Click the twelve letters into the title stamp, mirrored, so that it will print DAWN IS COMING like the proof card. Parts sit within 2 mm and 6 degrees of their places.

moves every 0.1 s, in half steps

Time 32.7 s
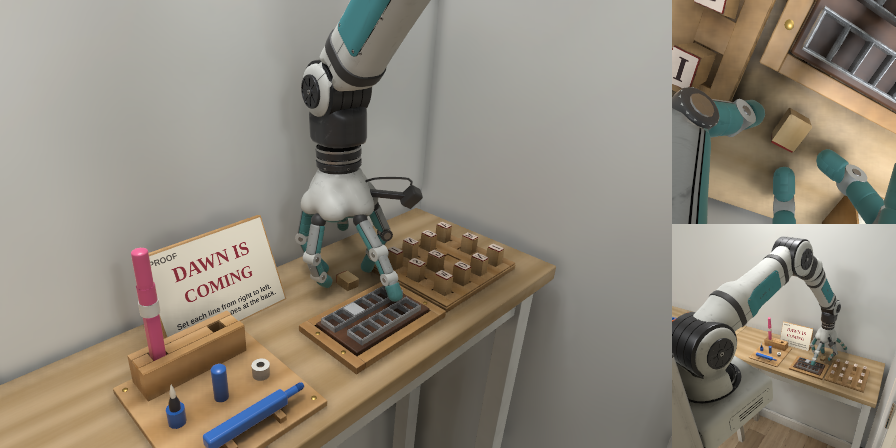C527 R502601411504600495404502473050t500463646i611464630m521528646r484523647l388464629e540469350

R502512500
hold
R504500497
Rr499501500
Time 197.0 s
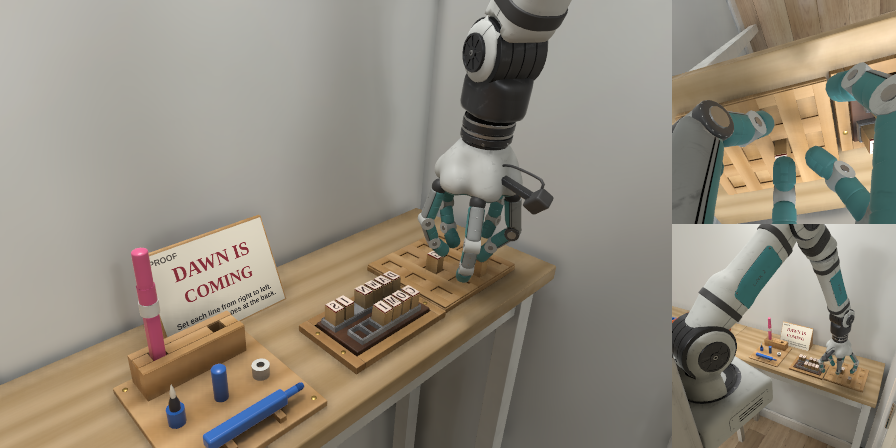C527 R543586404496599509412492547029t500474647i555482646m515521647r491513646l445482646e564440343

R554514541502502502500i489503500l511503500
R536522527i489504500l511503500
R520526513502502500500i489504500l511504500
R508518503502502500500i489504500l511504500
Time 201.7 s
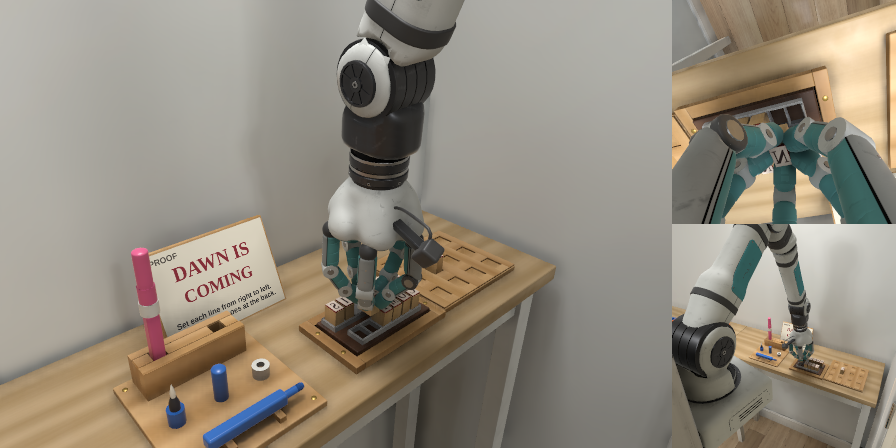C527 R509588377499600509413495549012t500485646i511497644m507509644r491514646l486495646e543438330

R504498501
hold
R502498500
Rt500517489i486502492
Ri504498499m500499500l502501497
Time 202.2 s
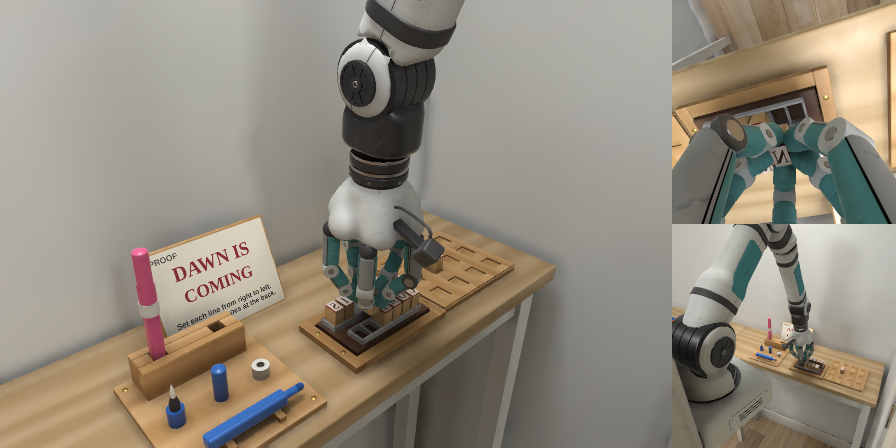C527 R509588377499600509413495549013t500485646i511497645m507509644r491514646l486495646e543438330

Ri507498500m500499500l493498500
Ri507498500m499500499l489496502
Ri517495506m497499498r510477484l483494506
Ri517495506m496499498l483494505
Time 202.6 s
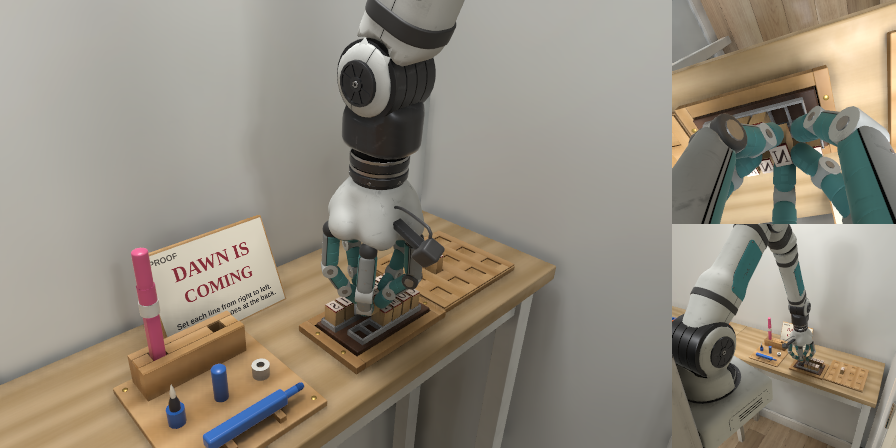C527 R509588377499600509413495549013t500485646i524493647m508510645r491514646l472491649e543438330

Ri517494505m495498497l482494504
Ri518494504m494497498r511477484l482494503
Ri518494503m494496498l482494502
Ri518494502l482494501
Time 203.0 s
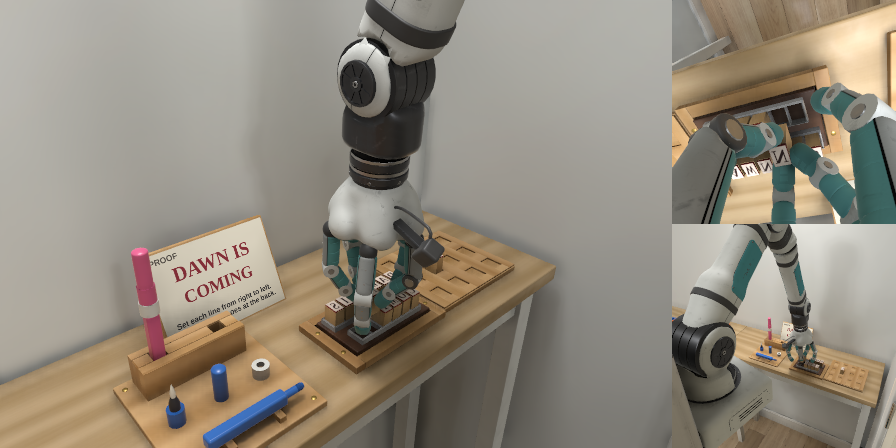C527 R509588377499600509413495549013t500485646i546486653m507510645r490513646l451484653e543438330

Ri518494500m494495496l482494499
Ri518494499l482494498
Ri518494498m494495495l482494497
hold
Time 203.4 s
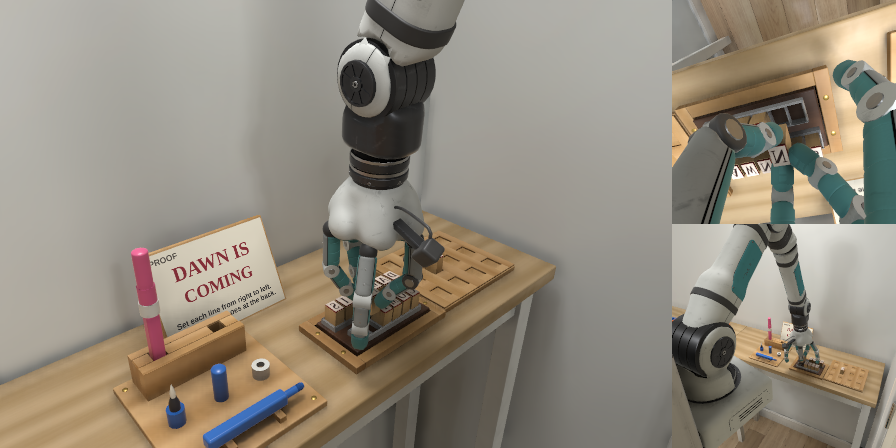C527 R509588377499600509413495549012t500485646i568479652m506509644r489513646l429476651e543438330

Ri507497496m501500499l491498496
Ri518494494l482495493
Ri518494494m502500500l482495493
Ri518494494m500499500l483494493
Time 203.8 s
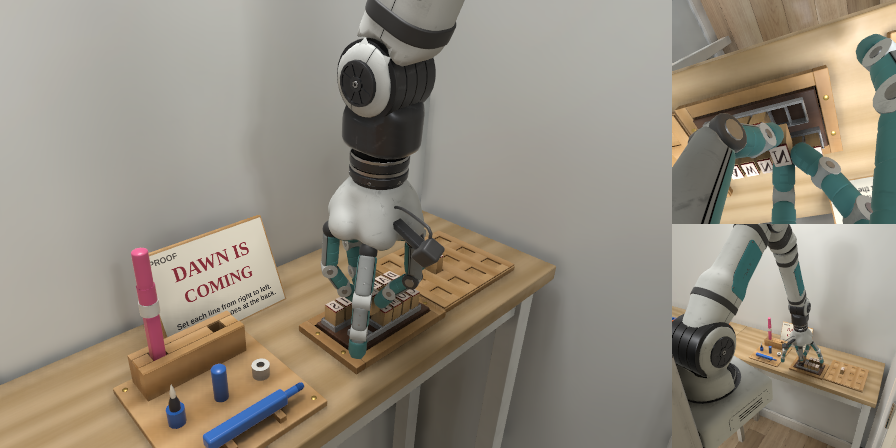C527 R509588377499600509413495549014t500485646i585472646m509510645r490513646l411471644e543438330

Ri517494492m498499500l483494491
Ri517494491m496498499r511477484l484495490
Ri514495491m495497498l487496491
Ri509497493m494497498l490497492
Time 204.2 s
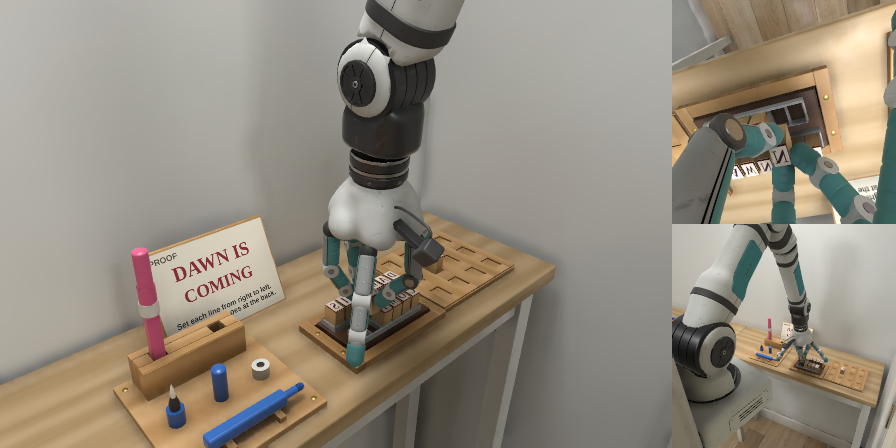C527 R509588377499600509413495549013t500485646i604466636m507509645r490513646l393465634e543438330

Ri507498494m494497497l494498494
Ri507498494m494497496
hold
hold
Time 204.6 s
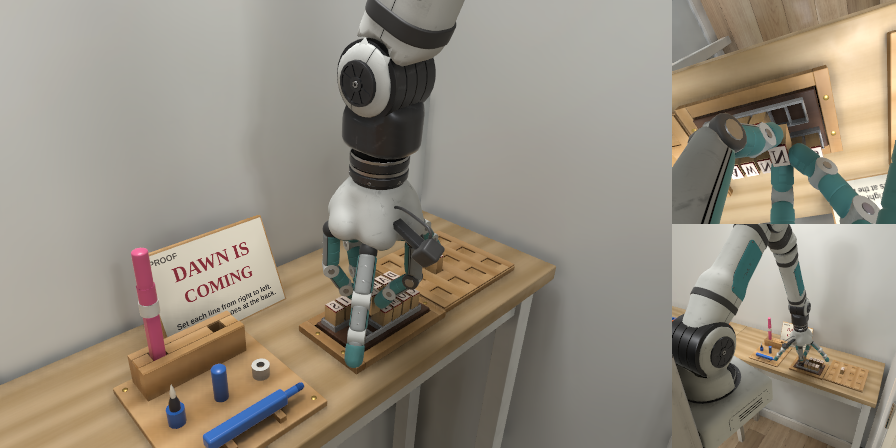C527 R509588377499600509413495549013t500485646i611464630m506509644r489513646l390464630e543438330

R506512499498494498500
R508524501498488498500
R506524501498490498500
R504518499500496500500
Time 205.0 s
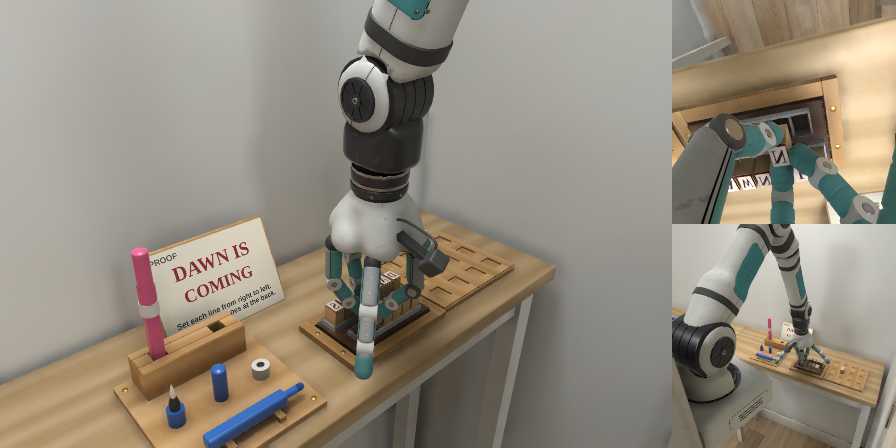C527 R510593378499600507410496543013t500485646i612464630m506509644r489513646l390464630e542441333

R502514500
R502508500
R502502500
hold
R502500500
hold
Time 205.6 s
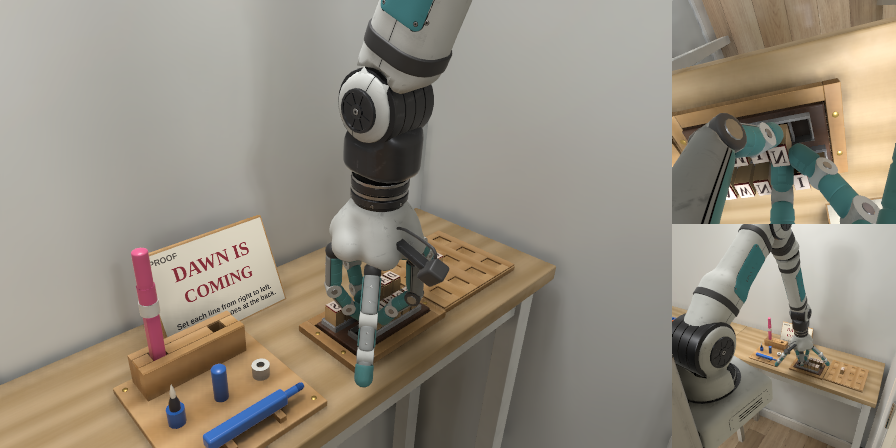C527 R510594378499600507410496543013t500485646i612464630m506509644r489513646l390464630e541443334

R502500500
R502504500
R502508500
R502512500
R502514500
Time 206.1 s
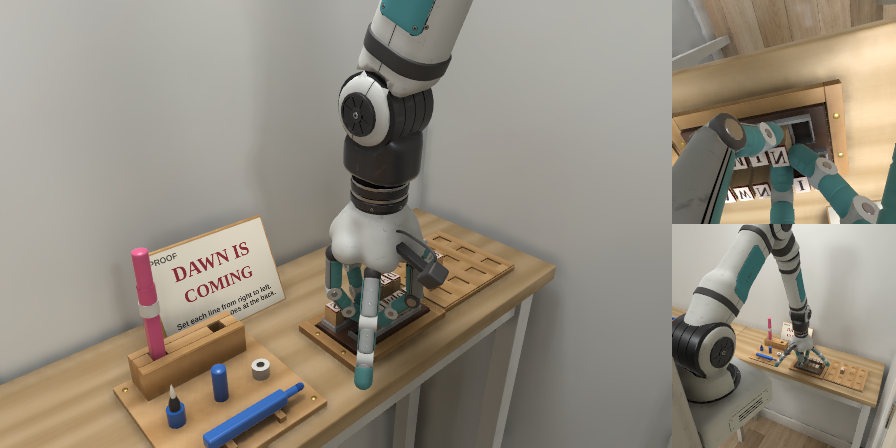C527 R510596378499600508410496543012t500485646i612464630m506509644r489512646l390464630e541444334

R502514500
R502514500
hold
R504512499m501500500
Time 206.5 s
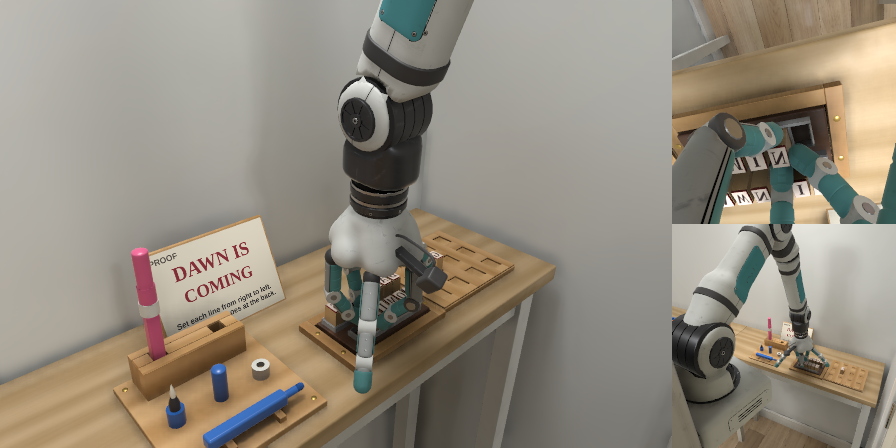C527 R510596378499600508410496543012t500485646i612464630m506509644r489512646l390464630e540444335

R504506499m502501501
R504500499
R502498500m501501501
Rm499500501
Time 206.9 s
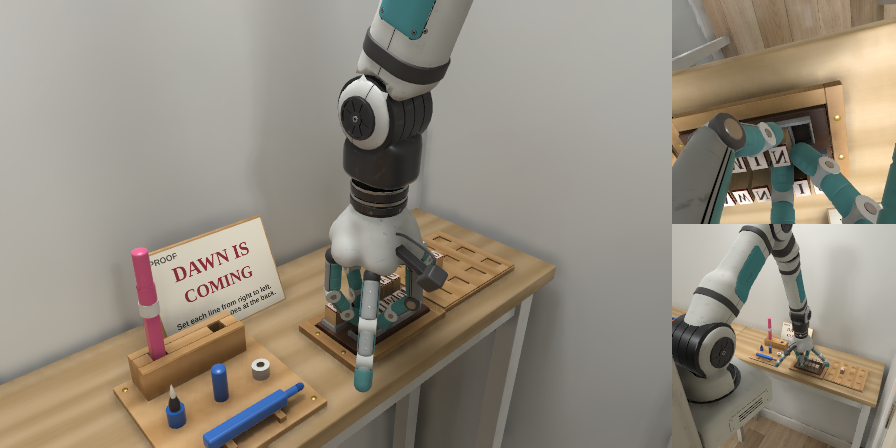C527 R510596378499600507410496543014t500485646i612464630m508510645r489512646l390464630e540444334

Rm499499500
R504500497
Rt500502497i499500500m505507501r502496497l499500500
Rt500490498i490503508m504507500r497504500
Rt500489498i487504510m504507500r497505499
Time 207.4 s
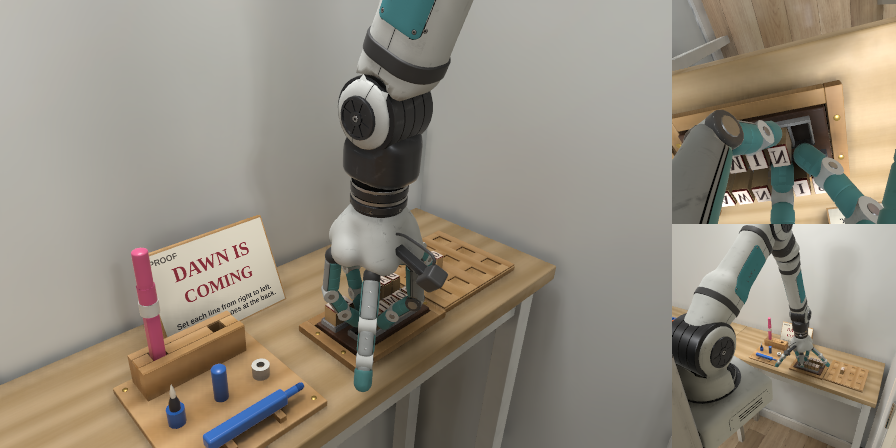C527 R510596378499600508410496543019t500482645i609464632m511514646r489513646l388464630e540444334

Rt500489498m503505501r497505500
Rt500496501i493502504m502503501l501500500
Rt500501502m501501501r500501502
Rt500504502r503497501
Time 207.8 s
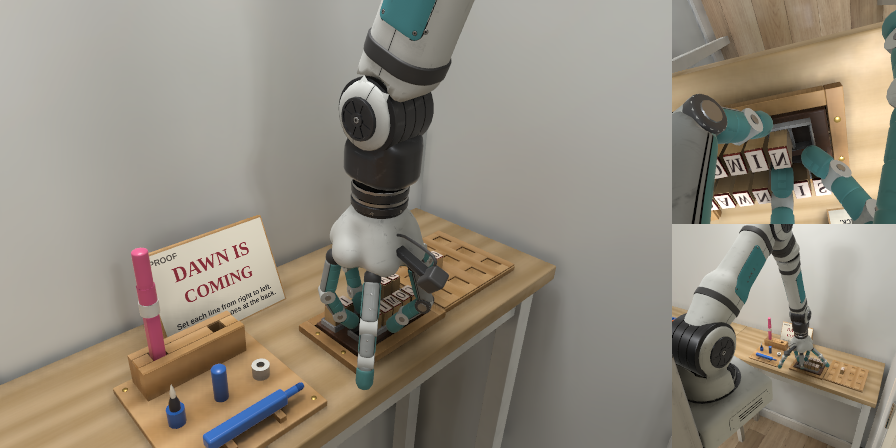C527 R510596377499600507410496543032t500473645i598468640m513518646r486517646l390464630e540444334

Rr505494500
R502498500r506494500
Rr506494499
Rr505495498
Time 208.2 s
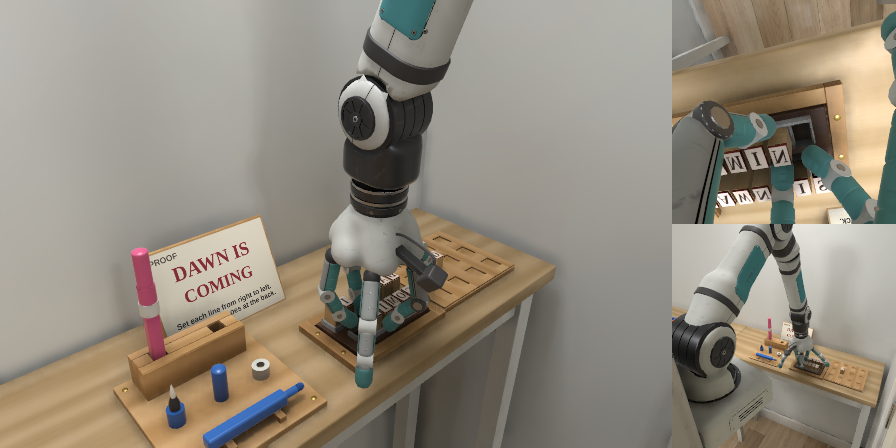C527 R510596378499600508410496543026t500476646i597468640m513518647r489513648l390464630e540444334

Rr504497496
Rr500502498
Rr497506500
Rr496507500
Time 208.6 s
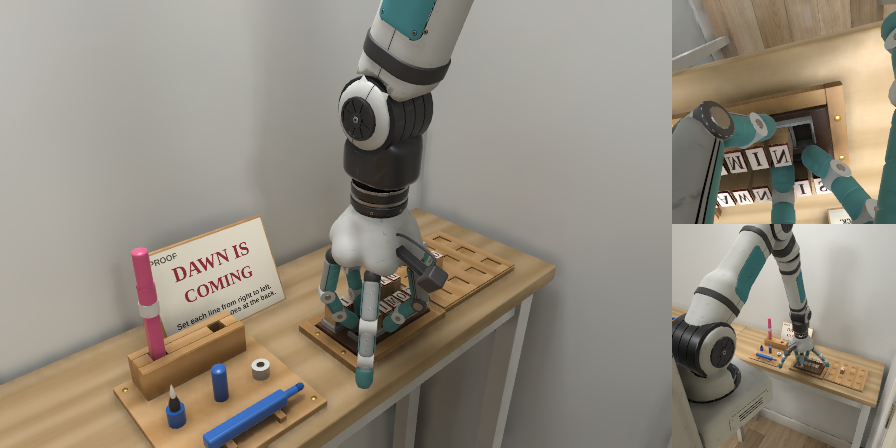C527 R510596377499600507410496543027t500476646i597468640m513518647r489514646l390464630e540444334

R502494500t500497501i486505507m502503500r500501501l523507515
R502472500i482506507r500501500l530510516
R505452505500502502500i482506505r500501500l529509513
R524452529i486505502l520506505
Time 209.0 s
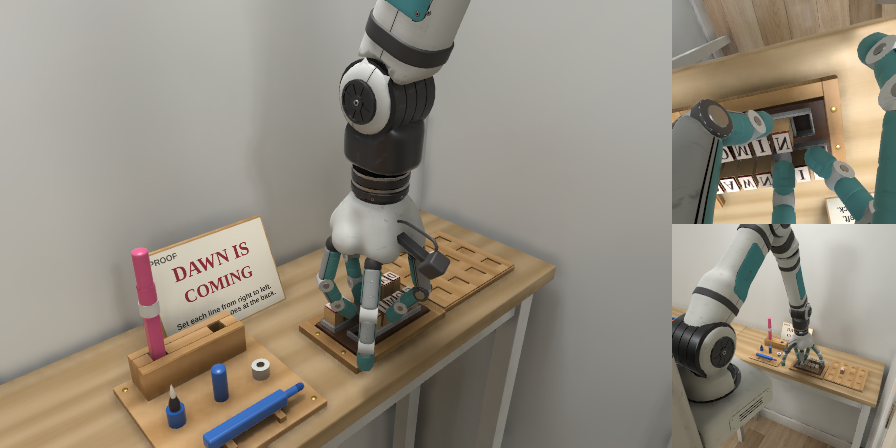C527 R510591378499600508410495544032t500474647i581473646m515521647r488517646l416473645e543440332

R546466552500502502500i489504500l513504501
R554482565502504502500i490504500l511504500
R552494567502504502500i490503500l511504500
R552498565502502502500i489503500l511504500
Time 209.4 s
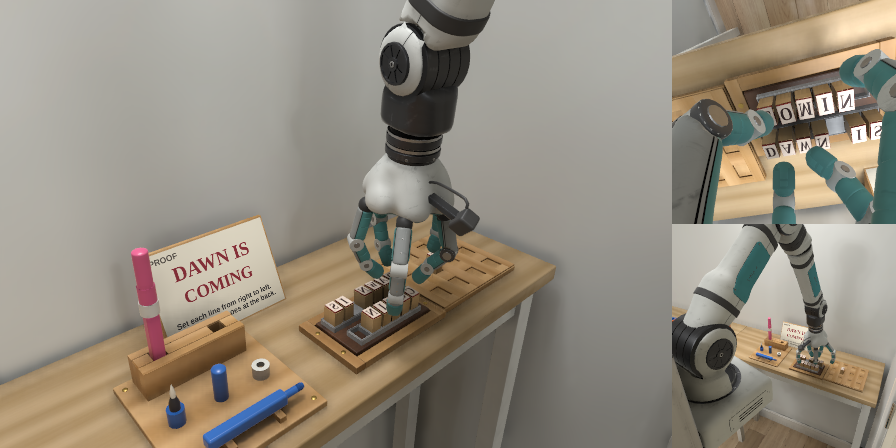C527 R520586391497600509411494546034t500474647i568478646m515521647r487518646l432478646e550439336

R551498563502502502500i489503500l511504500
R551498563502504502500i489504500l511503500
R551500563i489504500l511503500
R546508556502502502500i489504500l511503500
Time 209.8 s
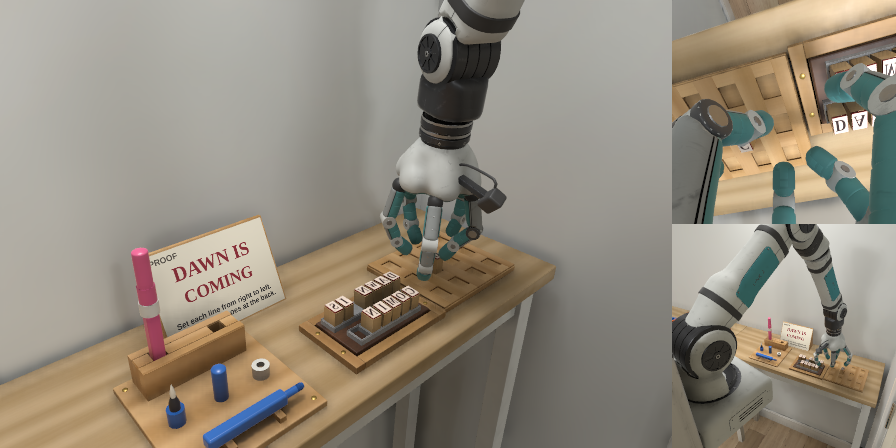C527 R531587405496599509412492547034t500473647i554482646m515521647r487518646l446482646e557443343

R537514545502502502500i489504500l511504500
R524522529502502502500i489503500l511504500
R514524514502502502500i489503500l511504500
R507516505i489503500l511504500
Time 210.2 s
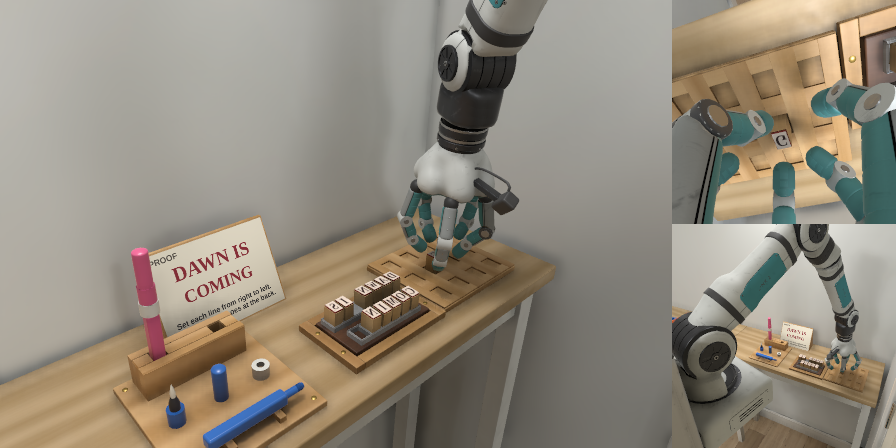C527 R537591413495599511413490548034t500473647i541486647m515521647r487518646l459486646e560447348

Ri489504500l511504500
Ri489504500l511504500
Rt500501500i498501500m499499500r498502500l502501500
Rt500505498i496501498m496495497r502498498l503501498
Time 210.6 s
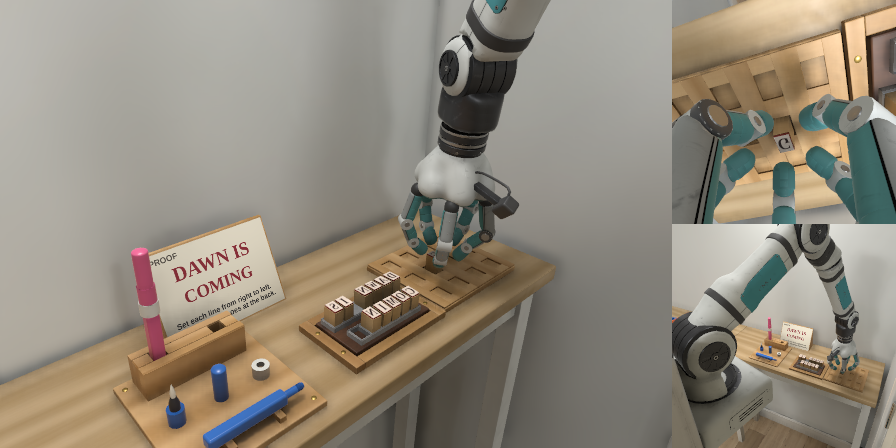C527 R537592413495599511413490549034t500474647i530490647m515521647r487518646l470491647e560448348

Rt500500499i495502500m501500500r498503500l505501500
R500498498t500499501r498503501
Rt500497501i497501501m502503501l504501501
R502498498
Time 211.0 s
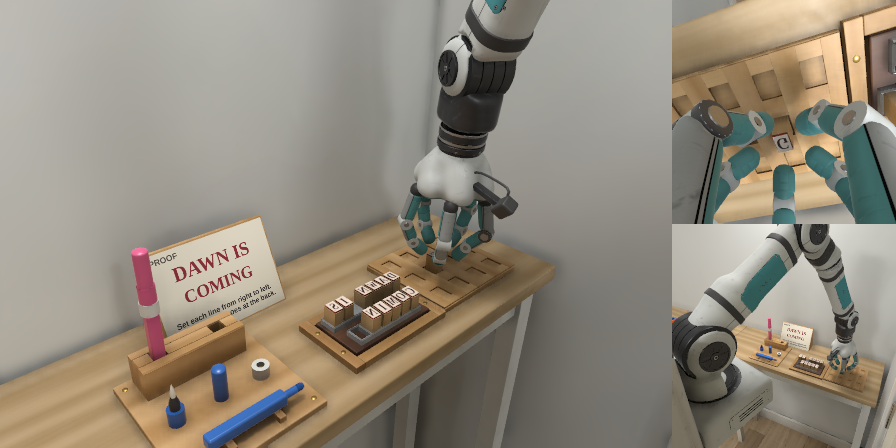C527 R536592413495599511413490549035t500474647i526492647m515521646r485520646l474491647e560448348

hold
R502498498
hold
R498502500t500503500i496501500m499498500r502497500l503501500
R493510505500502500500t500507500i493502500m496495500r504494500l507502500
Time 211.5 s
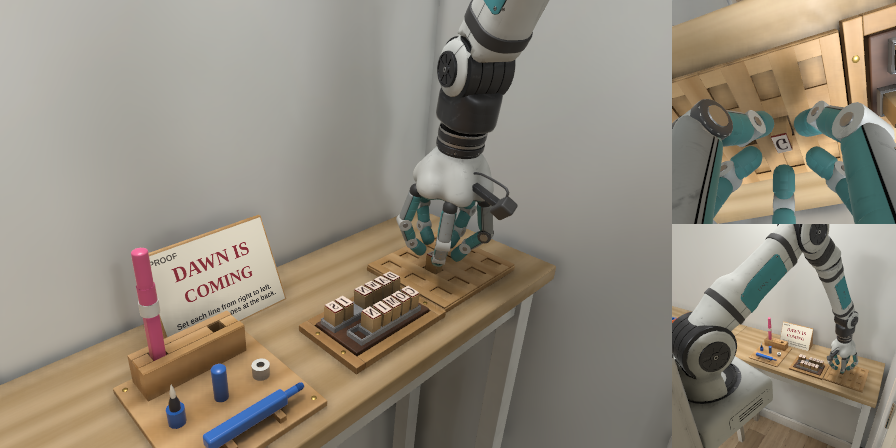C527 R536593413495599511413490549034t500475647i524492647m515521646r486520647l476492647e560448348

R491518507t500510500i490503500m495492500r506492500l509503500
R497522505t500511500m494491500r503495500l510504500
R502520500t500505500i494502500m497496500r504495500l505502500
Rt500501500i495502500m497496500r501499500l501500500
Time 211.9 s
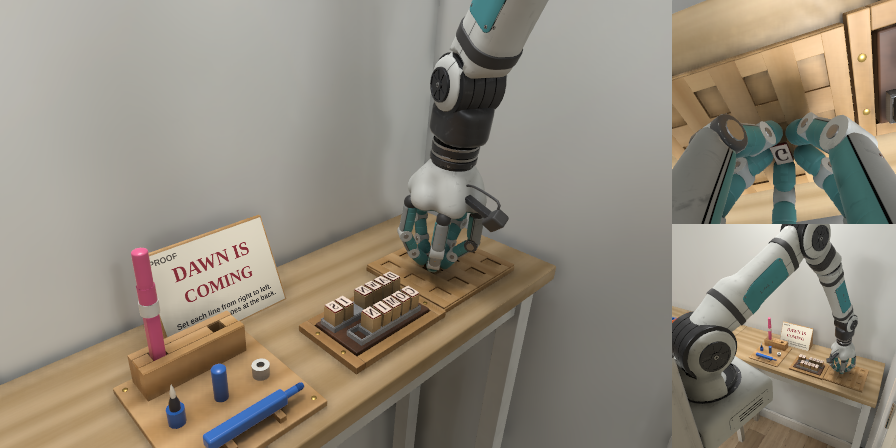C527 R535597414495599511414491549018t500484647i515495647m509513647r489515648l484495647e558452350

Rt500510494i486505491m492489492r510485490l514504491
Rt500518489i477507483m486481484r516477481l525508483
Rt500516490i482505487m489485487r514480484l521507486
R500496498i484504490m490488490r512481486l519507487
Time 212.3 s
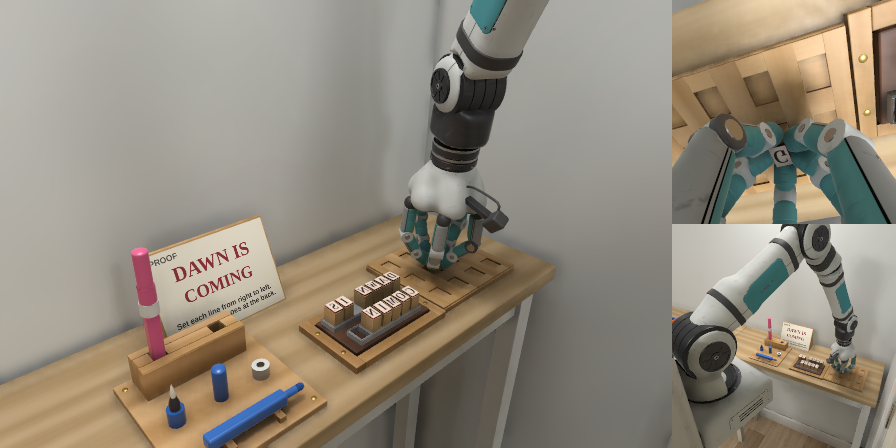C527 R535597414495599511414490549013t500485646i511497645m508509644r491514646l486495646e558452350

R500488498r512480486
R502478498t500516490i484504489m489488489r512480485l520507486
R502466500
R502456498
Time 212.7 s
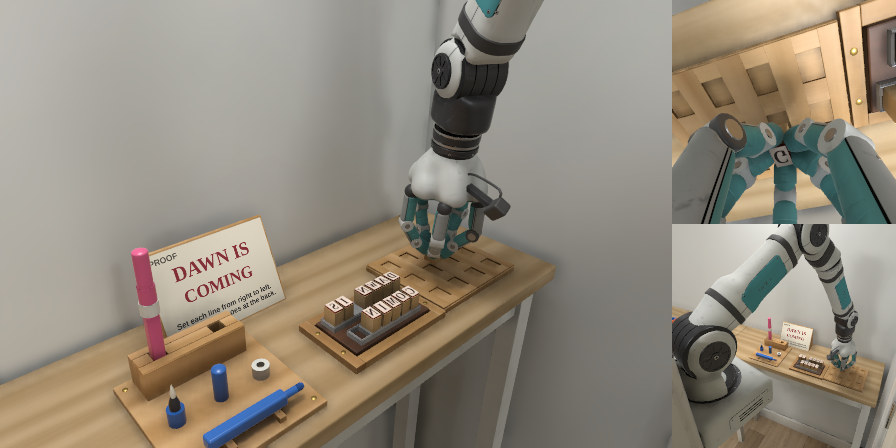C527 R535592414495599511414490549013t500485646i511497645m508510644r491514646l486496646e559449349

R489458481498500498500i483503489m489487489r512478484
R470468458
R455482438t500517490m488487489l521508486
R447492427500498498500
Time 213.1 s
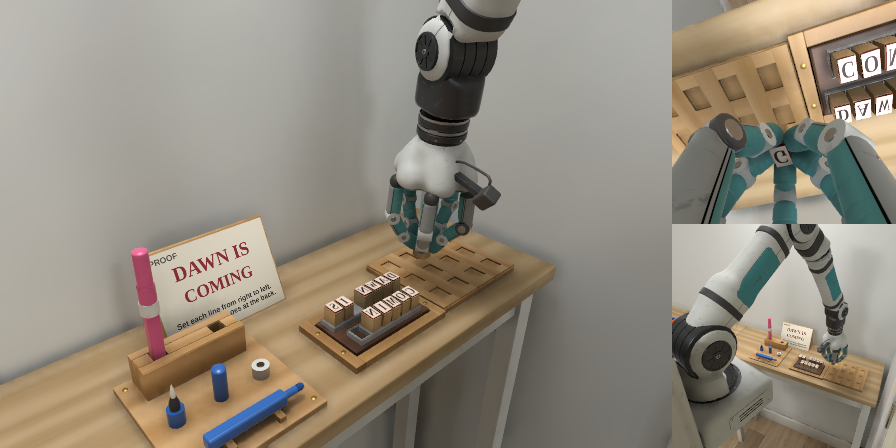C527 R528586404496599510413492549013t500485646i511497645m508510644r491514646l486496646e556443342

R444498421
R444498421498500498500
R447498423498500498500i483502489m488488489r512477483
R447498425498500498500
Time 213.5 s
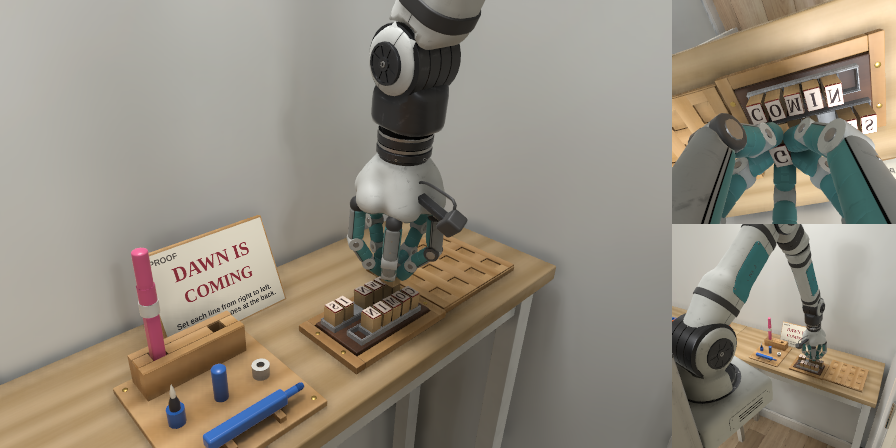C527 R515586387498600509413494549013t500485646i511497645m507510644r491514646l486496646e548439335

R454500432
R462500443498500500500
R472504458
R482508472498500498500t500517489i484502490m488489490r511477483
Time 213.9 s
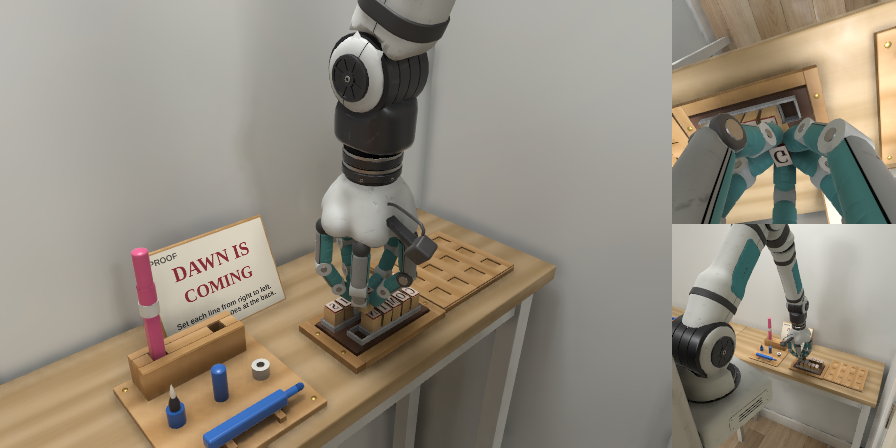C527 R507587375499600509413495549013t500485646i511497645m507510644r491514646l486496646e543438329

R492508485
R497504494
R502500498t500518489i484501490r512476482l521509485
hold
Ri483501489r512475481l522509484
hold
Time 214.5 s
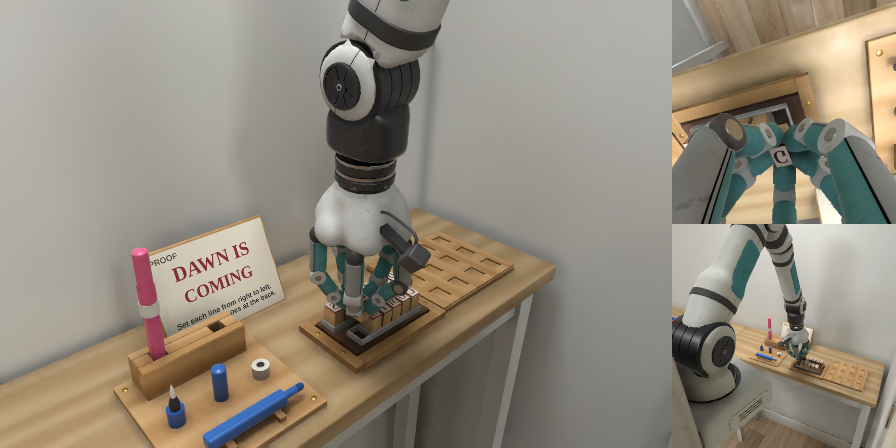C527 R506588374500600508413496549013t500485646i511497645m507510644r491513646l486496646e541438329

Ri502498498m495494499l504502495
Ri507498500l493498500
Ri507498500m495494499l489496503
Ri517495507m494495499l483495506
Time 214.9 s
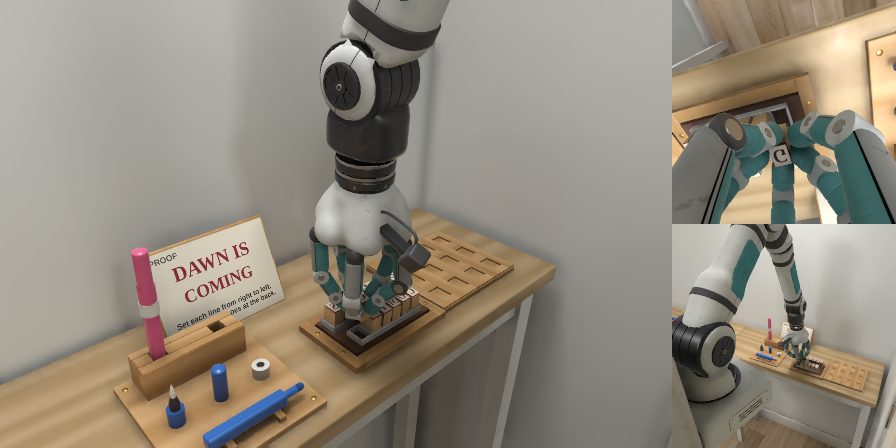C527 R506588374500600508413496549013t500485646i518495645m507509647r490513646l479493647e541438329

Rt500519488i517495506m493495499l483495506
Ri517494505m492495498l482494504
Ri518494504m492495496r514477482l482494503
Ri518494503m492497496l482494502
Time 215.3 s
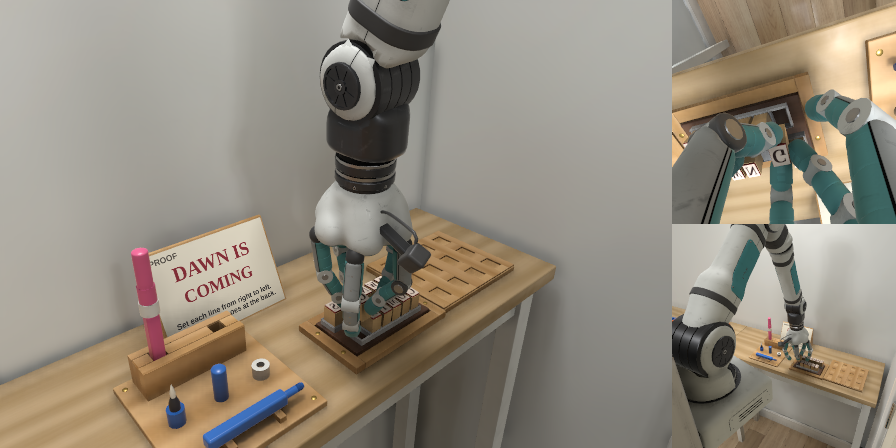C527 R506588374500600508413496549012t500485646i540488652m506508649r489512646l456486653e541438329

Ri518494502m495502498r516478482l482494501
Ri518494500m498505499r516478481l482494499
Ri518494499m499507500l482494498
Rt500518489i518494498m499506499l482494497
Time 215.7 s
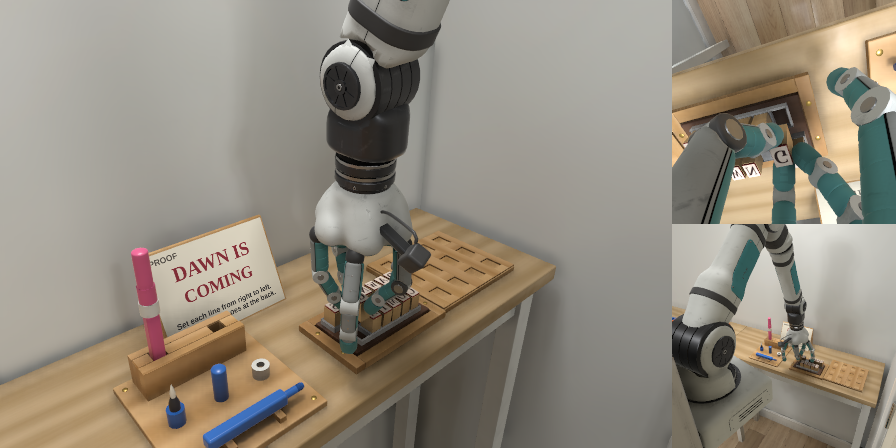C527 R506588374500600508413496549015t500485646i562481653m508513649r491514646l435479652e541438329

hold
Ri507497496m497491497l492497496
Ri517494495m499489498r512476482l483494494
Ri518494494m500491499l482494493
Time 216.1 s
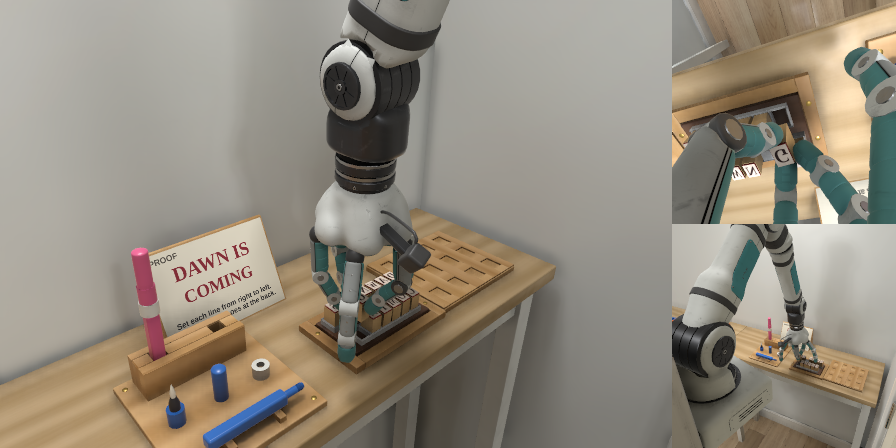C527 R506588374500600508413496549014t500485646i579475649m510510648r492514646l418473647e541438329

Ri518494493m498497499l483494492
Ri516494492m497501500l483495491
Ri516495491m496503500r511477483l484495490
Ri514495491m496503501l485495490
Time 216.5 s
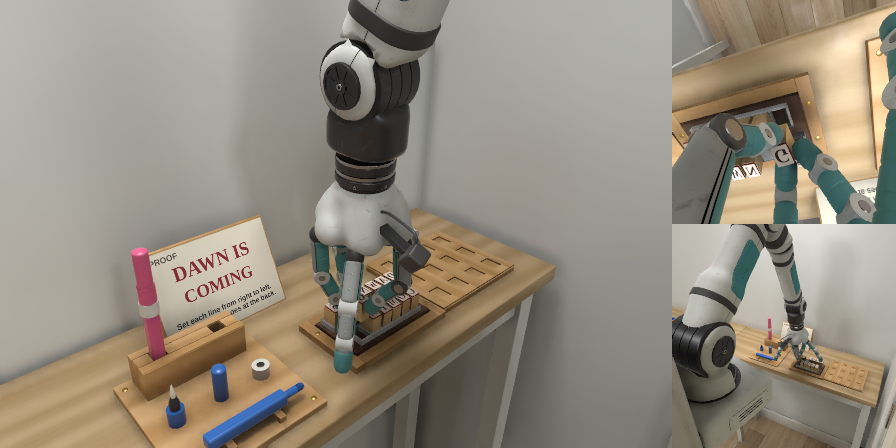C527 R506588374500600508413496549014t500485646i599468640m510510649r492514646l397467637e541438329

Ri511496491m497503500l489496491
Ri510497491m497503500r510476483
hold
hold
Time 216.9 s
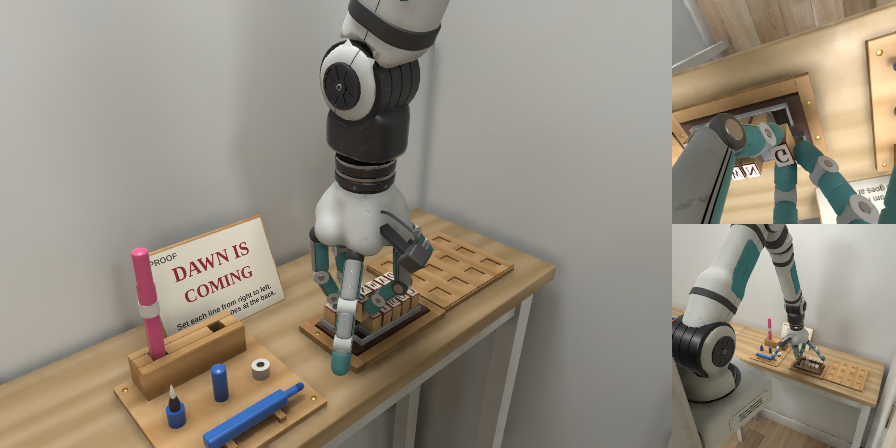C527 R506588374500600508413496549015t500485646i610465631m509513650r492514646l389464630e541438329

R502512502496508499500
R505524503492514497500
R504526501493512497500
R502518500
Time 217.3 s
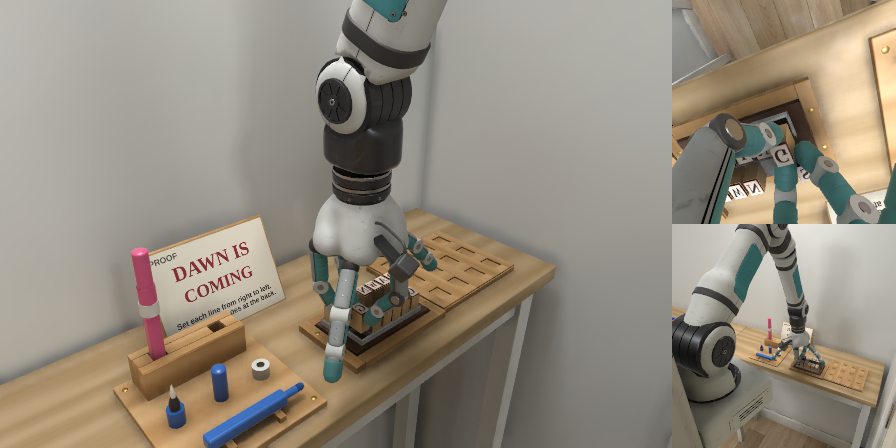C527 R506593375502600504417500556015t500485646i609465631m509513650r492514646l388464629e539442332

R504512497
R504508499
hold
hold
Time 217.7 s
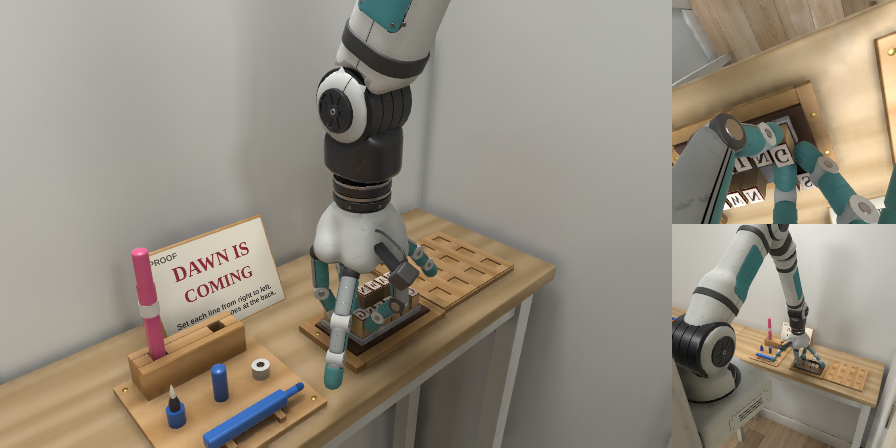C527 R506594375502600504417499556015t500485646i609465631m509513650r492513646l388464629e539444333

Rm498499499
hold
R502500498
R502504498
R502508500
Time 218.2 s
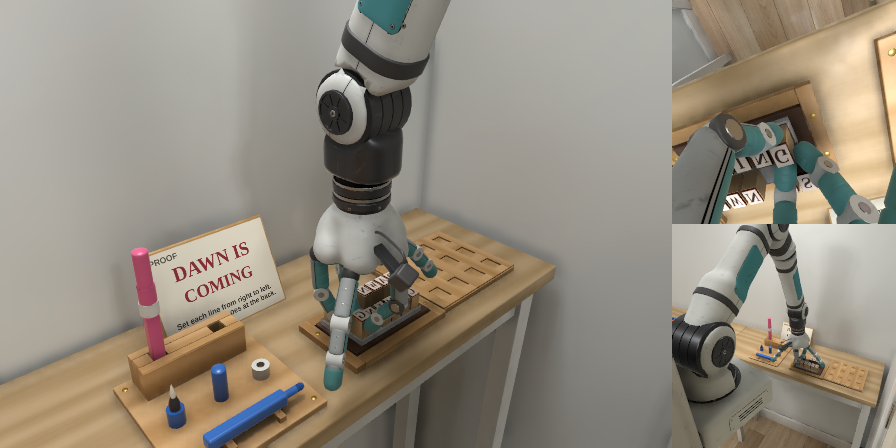C527 R506595375502600504417499556015t500485646i609465631m509513650r492513646l388464629e538444333

R502512500
R502514500
R502516498
R502518498
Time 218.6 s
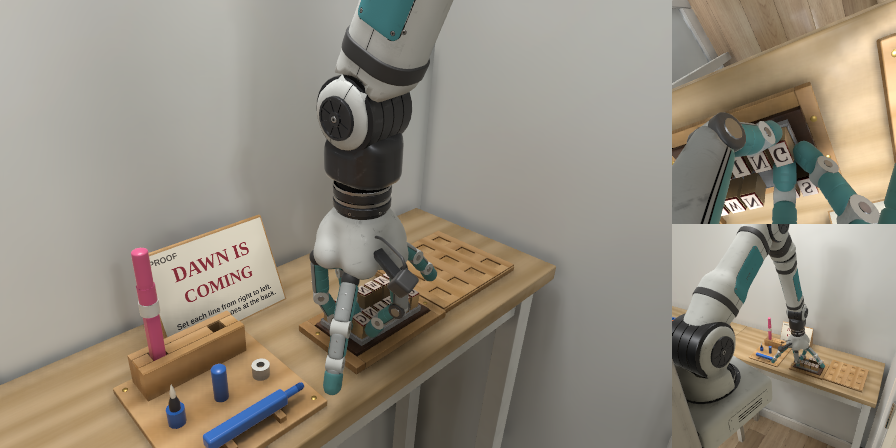C527 R506596375502600505417499556014t500484647i609465631m509513649r492512644l388464629e538445333

R502516500
Rm499497499
R502508498m499496499
R502500498
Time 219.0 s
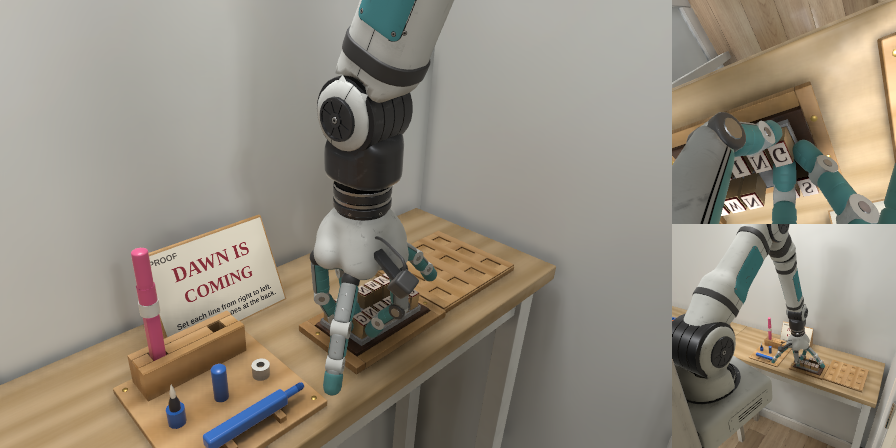C527 R506596375502600505417499556014t500484647i609465631m509511649r492512644l388464629e538445333

Rm498496499
hold
hold
Rt500490499i489503509m504506501r496506500l501501501
Rt500490498
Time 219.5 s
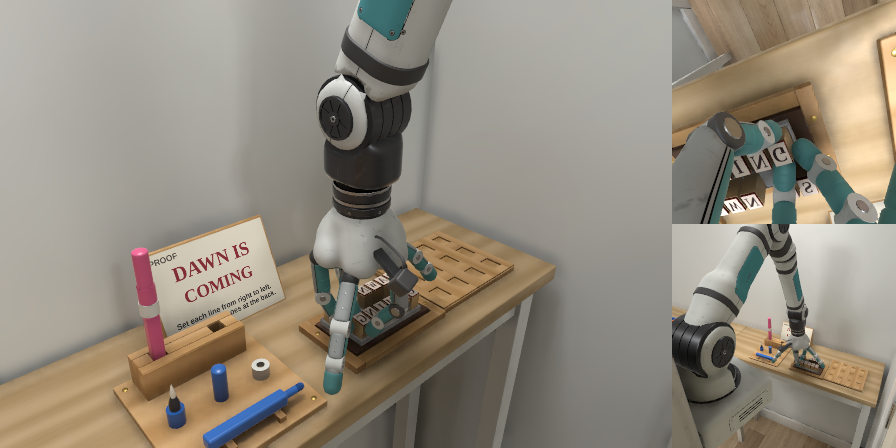C527 R506596375502600504417499556015t500482646i608465632m510510650r492512644l388464630e538445333

Rt500489498i490503508m504507501r496507500
Rm501502500r496507499l501500500
Rt500499501m500499500r496508500
Rt500503502m499498500r495510503
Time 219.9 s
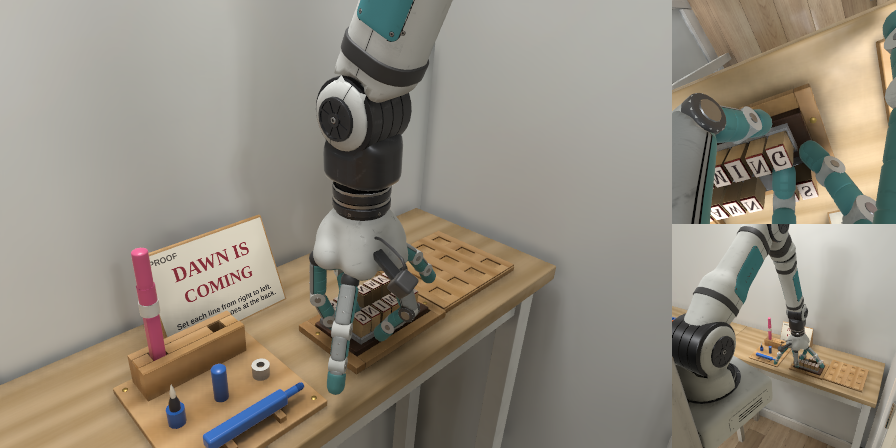C527 R506596374502600504417499556028t500472645i598468640m513515650r489515641l390464630e538445333

Rr494511506
Rr496508505
Rr498505504
Rr499503503
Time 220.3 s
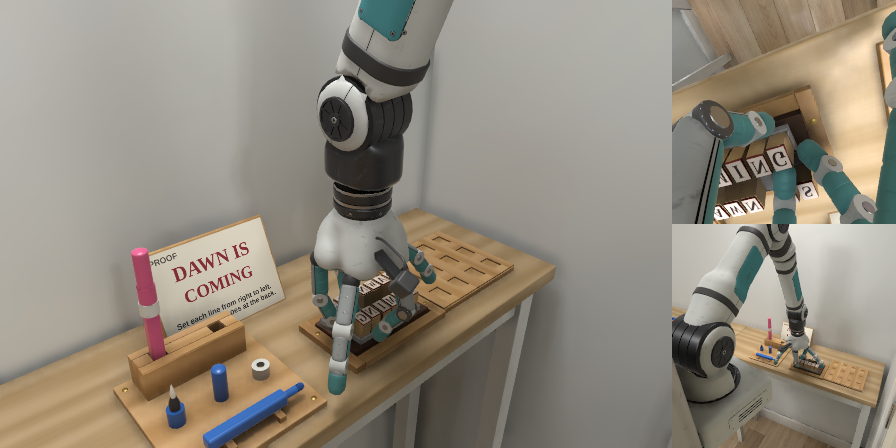C527 R506596374502600504417499556026t500475647i598468640m512514650r489516642l391465631e538445333

Rr500502503
hold
R502498500r498504504
R502488500r496506505
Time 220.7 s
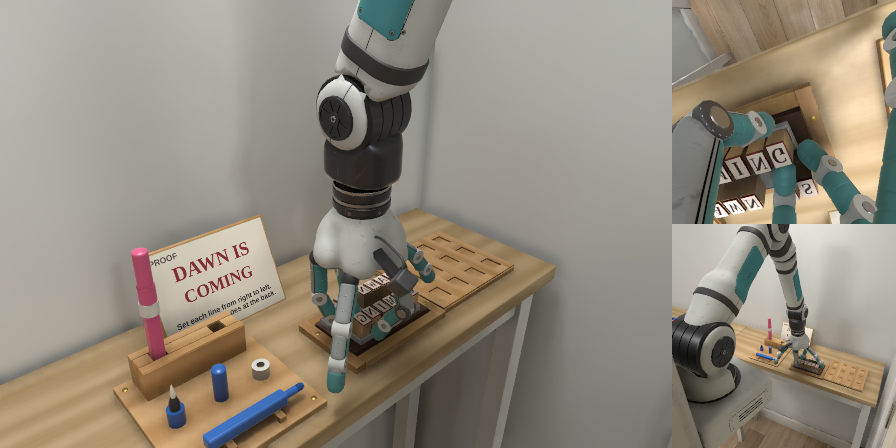C527 R506596374502600504417499556025t500475647i598468640m512514650r490514643l391465631e538445333

R502476500r495508505
R507466495496504503500r495508502
R511462490493510505500m500501499r500500499
R509474493492508503500t500501500m502504499r503495498
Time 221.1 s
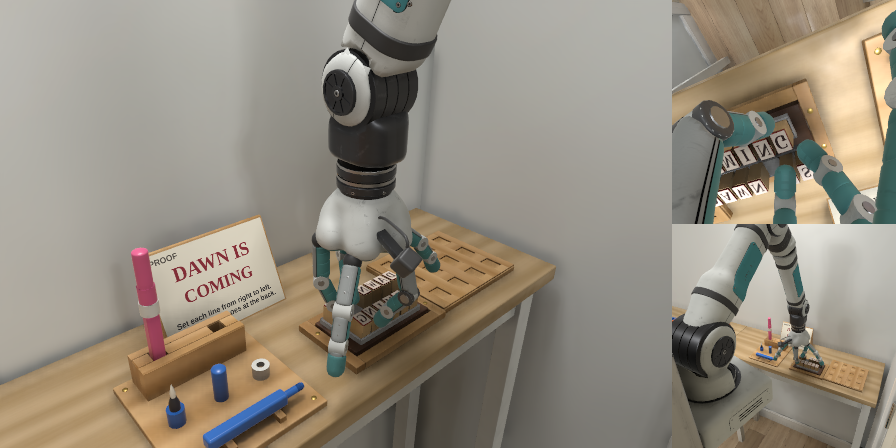C527 R507590374500600502419499558031t500475647i598468640m512514650r485522647l391465631e541440331

Rm503506500r504494499
R502498500500500500500m502504499r503495500
Rm500502498
R502498500m499500498
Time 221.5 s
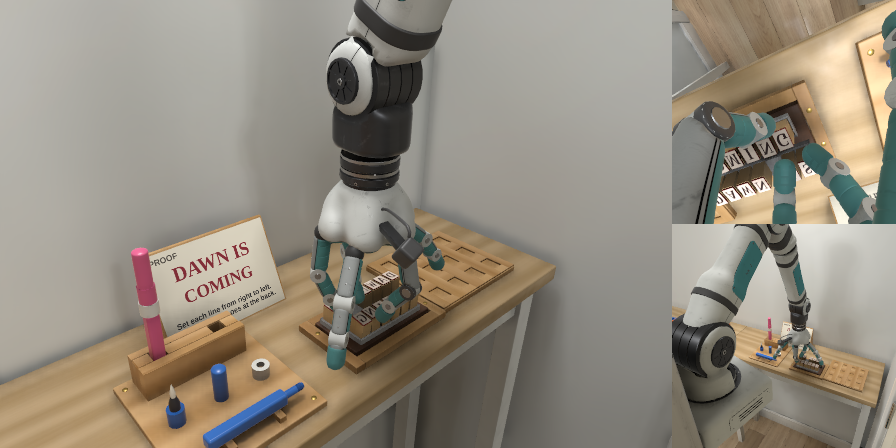C527 R507589373500600500420500559028t500476647i598468640m514518648r489516647l391465631e542440331

Rt500510500i507498494m495493498r504493499l498499498
Rt500511501i512496491m495494500r504493500
Rt500511501i512496491m495494500r504494500
Rt500509499i508498493m495494499r504495499
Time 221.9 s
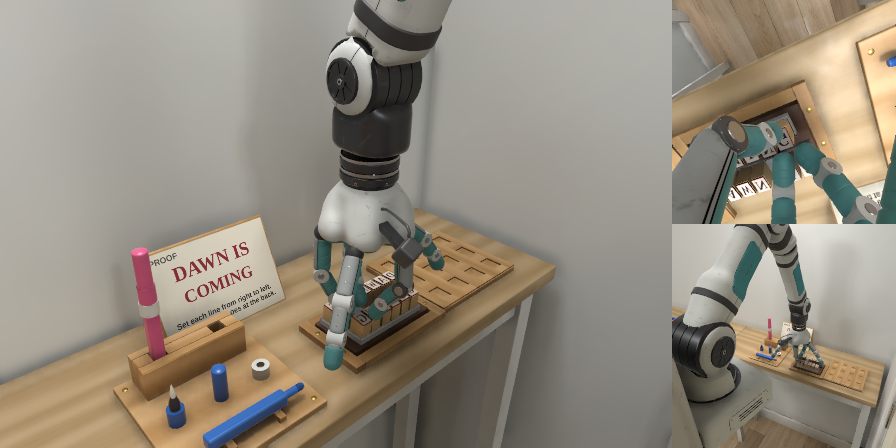C527 R507589373500600500420500559012t500486648i608465633m509513648r493510647l391464631e542440331

Rt500506499m496494499r503497500
Rm497495499
hold
Ri502499499
hold
